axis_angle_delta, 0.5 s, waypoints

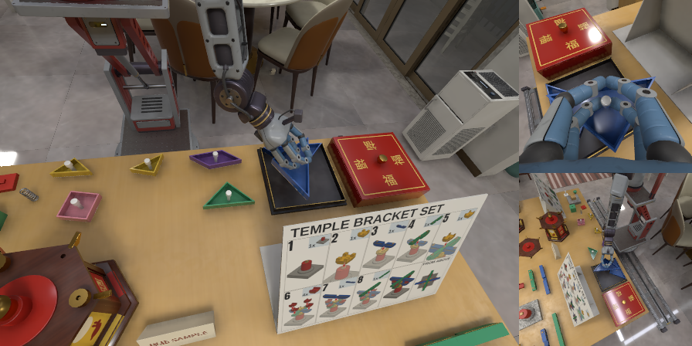R 620 521 128, 36 68 -64, 89 -46 1, 0, tips 18 -6 146, 18 7 146, -18 12 147, -18 -11 147. Base. Camera 955 274 623, -51 21 -83, 21 97 11

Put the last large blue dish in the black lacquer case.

position: -1.3 9.7 -1.0; rotation: 0.01 0.02 1.00 14.6; thumb: 0.0 0.3 -0.1; index: 0.0 -0.3 -0.1; middle: 0.0 -0.6 -0.2; ring: 0.0 0.5 -0.2
base: 0.0 0.0 0.0
